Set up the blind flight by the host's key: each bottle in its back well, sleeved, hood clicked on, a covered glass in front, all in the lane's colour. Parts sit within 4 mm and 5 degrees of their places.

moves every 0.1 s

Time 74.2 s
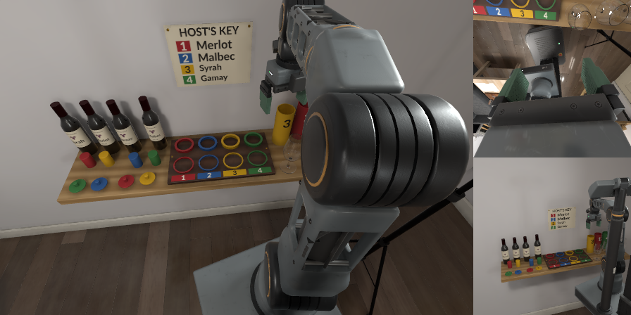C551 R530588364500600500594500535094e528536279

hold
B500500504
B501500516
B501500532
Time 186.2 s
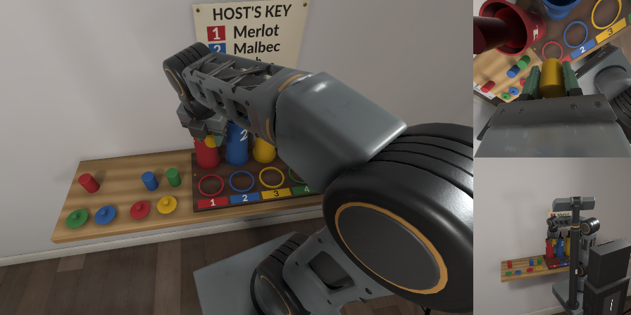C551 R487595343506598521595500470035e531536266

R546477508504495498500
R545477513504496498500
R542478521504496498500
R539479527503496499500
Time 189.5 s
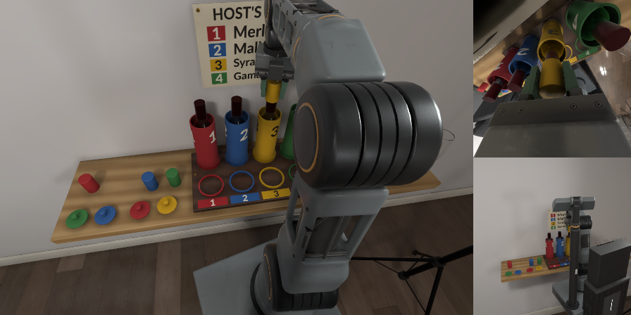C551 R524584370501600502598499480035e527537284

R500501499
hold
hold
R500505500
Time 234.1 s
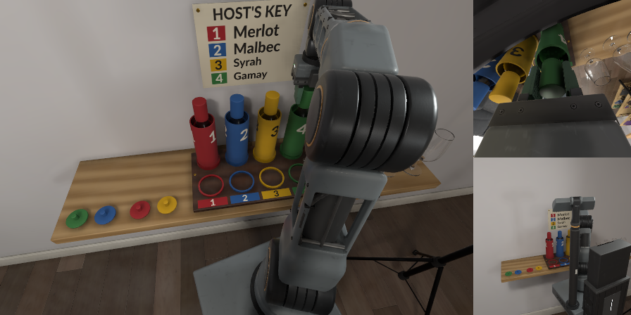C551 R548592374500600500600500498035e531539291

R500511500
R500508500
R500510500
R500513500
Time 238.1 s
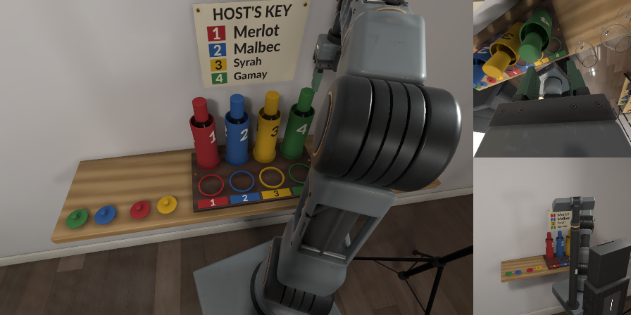C551 R558577364500600500599500487048e532537284

R536504465500513500529
R536511465499513499500
R534518467499512499500
R528529473500509500500
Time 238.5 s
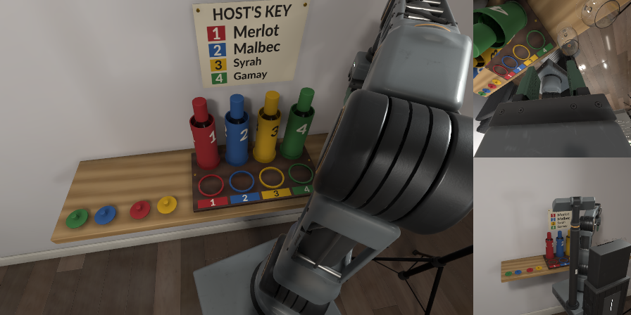C551 R573582349500600500595500469048e530536276

R522538479500506500500
R514542487
R507540493
R503530497
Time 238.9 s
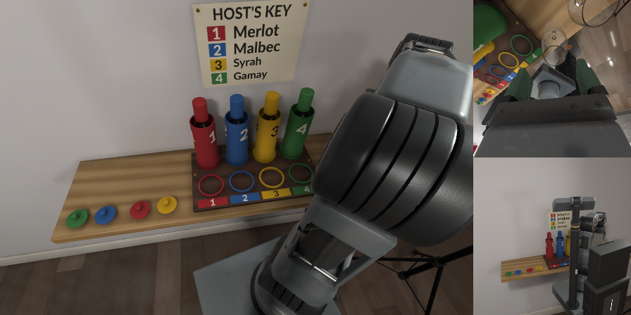C551 R580599342500600500593500464077e530536275

R501518499
R500508500
hold
hold
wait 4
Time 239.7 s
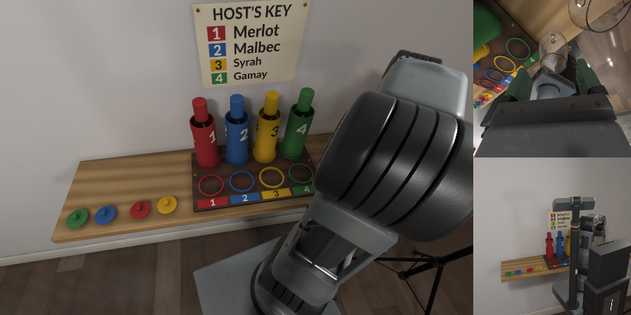C551 R580604342500600500593500464077e531536276

R501505501
R503511501
R503520501
R501528500
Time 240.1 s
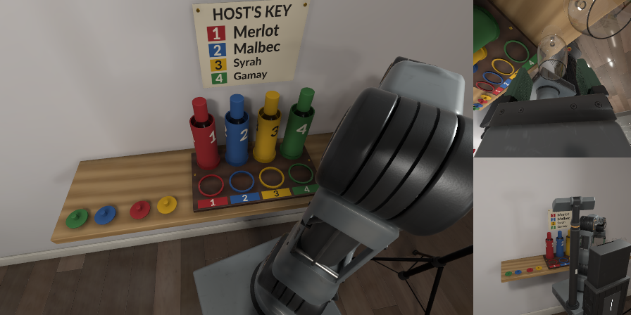C551 R581609342500600500593500464077e532536277

R500529500
R500524500
R500518500
R500512500
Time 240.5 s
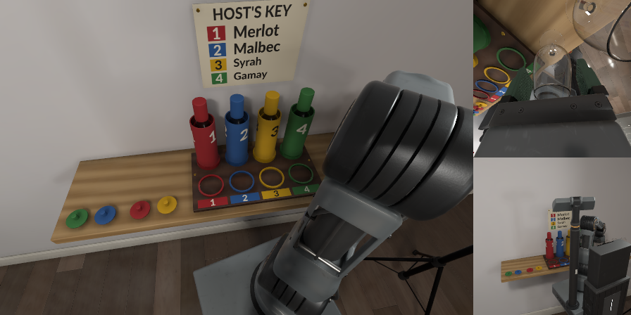C551 R581620342500600500593500464077e534537280

R500506500
hold
hold
R500499500500500499460
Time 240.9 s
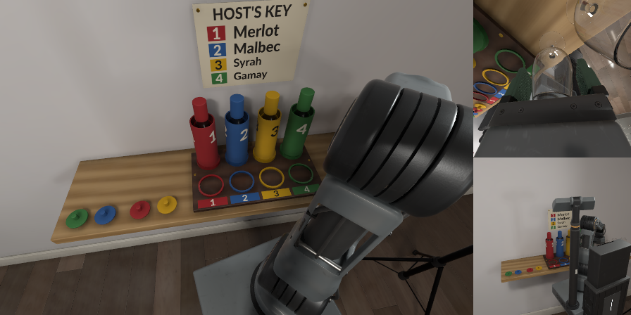C551 R581621342500600500593500464077e535537281

R500499500500500499460
R500500500500500500460
hold
hold
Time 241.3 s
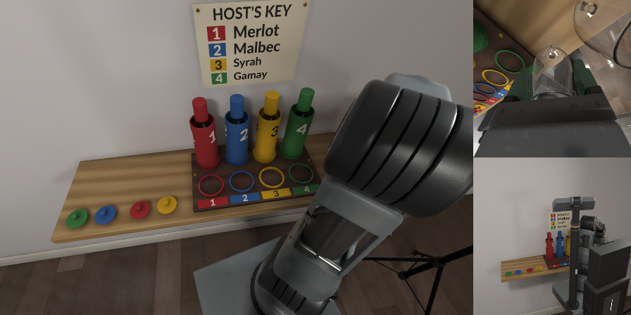C551 R581621342501600500593499464066e534537281

R500500500500500500460
R500500500500500500490
R500500500500500500490
R500500500500500500490
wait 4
R500494500
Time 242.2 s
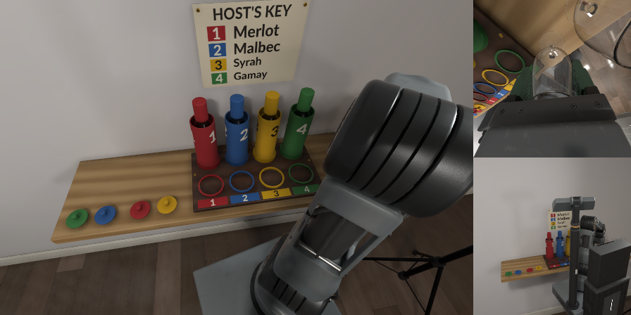C551 R581621342500600500593499464064e534537281

R498486500
R492477499
R482473498500498500500
R467477498501495500500
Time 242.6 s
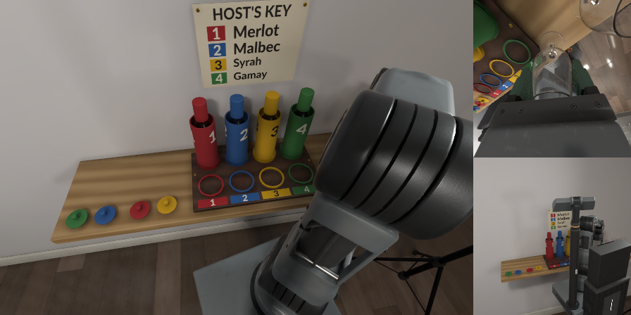C551 R575611342501600500594499466064e531536276

R454484497502492500500
R447492495502488500500
R446498495502486500500
R446500496503485500500
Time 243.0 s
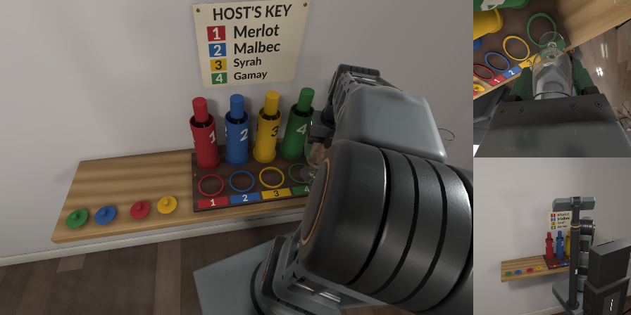C551 R552608340502600504599499484064e524536263

R445501496503485500500
R445501496503485501500
R445502497503485501500
R445502496503485501500
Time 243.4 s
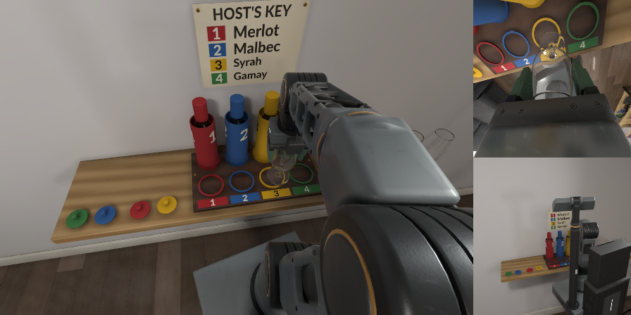C551 R528609339501600509600499506064e527538253

R445501496502485501500
R445501496503485502500
R444502496503485502500
R444501496502486501500
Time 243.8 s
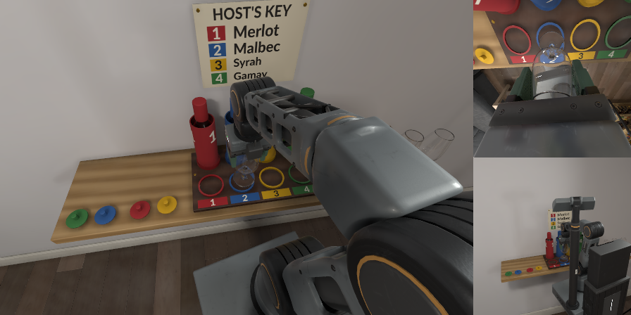C551 R503609337497599513596499529064e533538254

R446501497502488501500
R453503497502491502500
R461506497501494502500
R474509498
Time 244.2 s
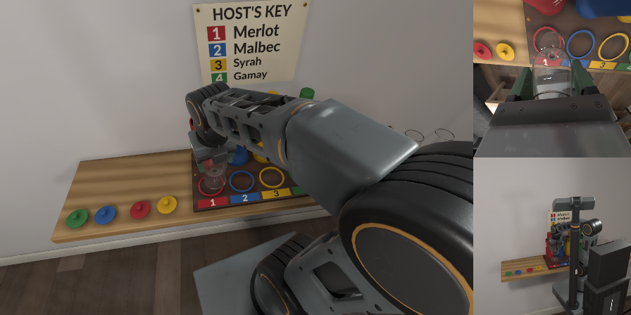C551 R484611336494599514592499540064e534537262

R486510499
R495507500
hold
R500500500
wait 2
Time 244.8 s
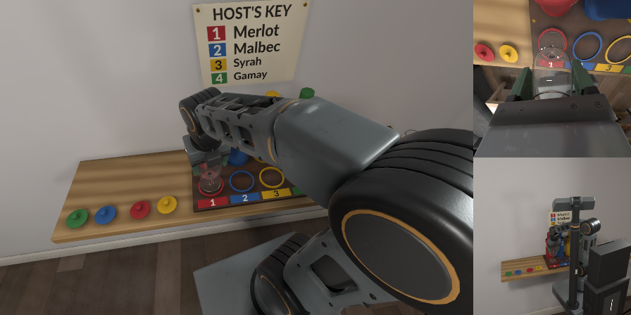C551 R482614336494599514592500540064e532536264

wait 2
R500502500
R499504500
R499505500
R500505500
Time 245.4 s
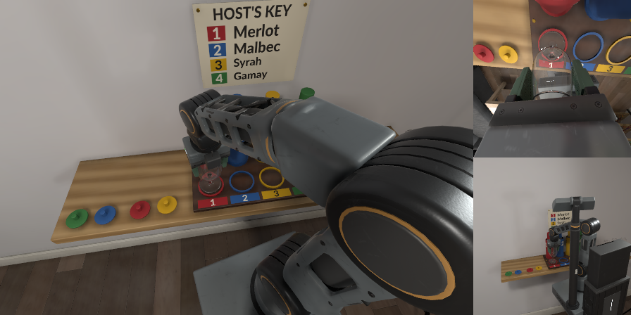C551 R482615336494599514592500540064e532536265

R502503498
R502501497499500499500
R500501500496500497500
R497503506492500496500
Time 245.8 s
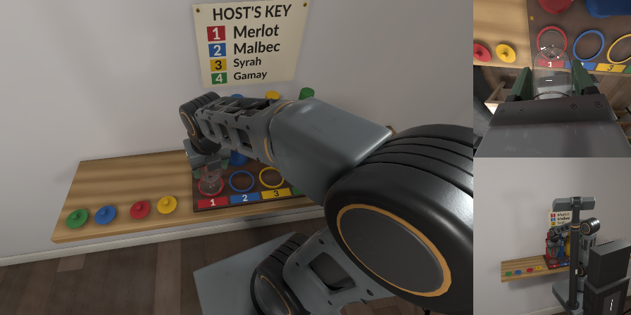C551 R482616335496599512592499540064e531536266

R496505509490500496500
R496504509491500496500
R498503506495500498500
hold
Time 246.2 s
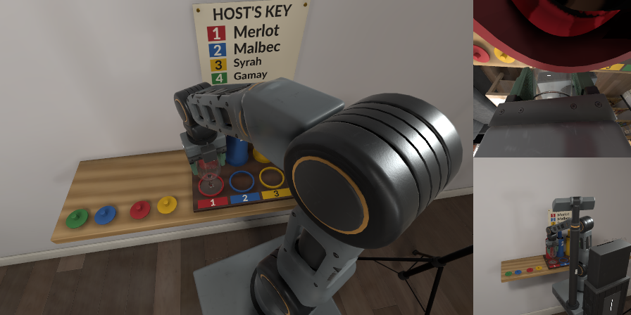C551 R481618339501600499592500540064e525536275

R500501500500500500500
hold
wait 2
R500502500500500500513
hold
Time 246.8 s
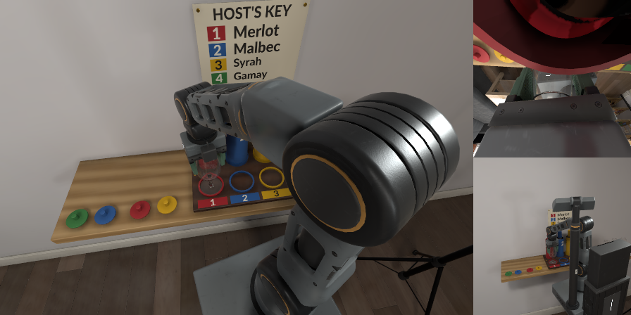C551 R481618339501600499592500540064e525536275

hold
R500501500
hold
hold
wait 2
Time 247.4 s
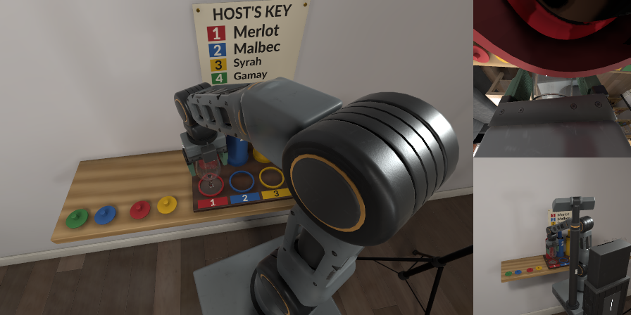C551 R481618339501600499592500540077e525536275

R500493500
R500485500
R500473500
R501465500
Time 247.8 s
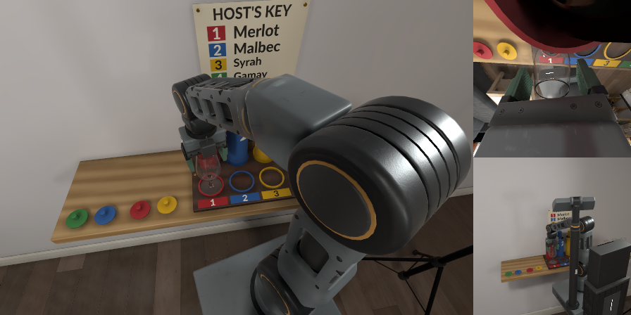C551 R481611339501600499592500540077e526536273

R509465501
R518469502500502500500
R533479503500505500500
R546489505500508500500
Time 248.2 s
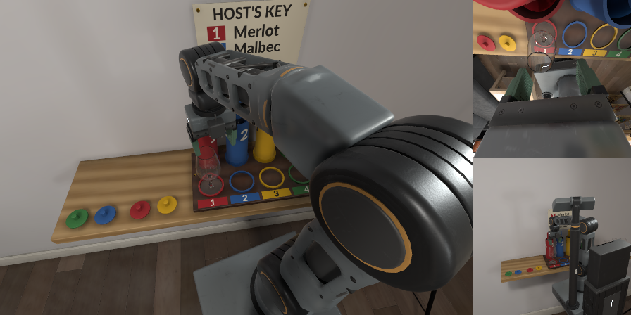C551 R489598340500600499593500537077e530536267

R553496506500512500500
R553501506500515499500
R553502505500516499500
R554502505500517499500
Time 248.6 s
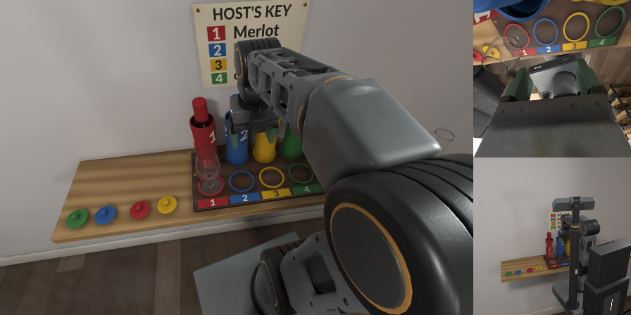C551 R512597342500600499599500516077e530537260

R554502506500517499500
R554503506500517499500
R554503506500517499500
R554502506500517499500
